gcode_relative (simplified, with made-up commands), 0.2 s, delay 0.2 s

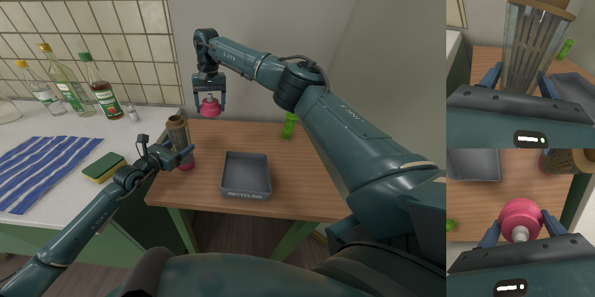R 620 -186 206, 0 -1 -100, 26 97 -1, 81. L 569 -54 110, 61 -78 -12, -79 -61 1, 72. Base. Head -22 41. Camera 108 -31 466, 70 -28 -66, -37 -93 0

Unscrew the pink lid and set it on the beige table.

T1 G91 G1 X-4.5 Y-26.8 Z-33.3 A-0.1 B-0.4 C-8.1 S75.6
T2 G91 G1 X0.0 Y0.0 Z0.0 A0.0 B0.0 C0.0 S65.8
